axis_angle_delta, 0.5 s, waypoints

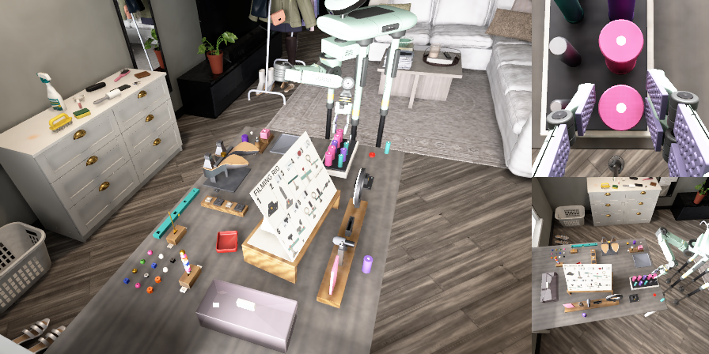R 410 385 113, 35 31 -89, 66 -75 0, 44. Base. Camera 1404 1653 1063, -31 -72 -62, -90 44 -6

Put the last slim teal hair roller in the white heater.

position: -5.1 4.2 3.6; rotation: 0.00 0.00 1.00 13.1; gripper: 6.0
base: 0.0 0.0 0.0
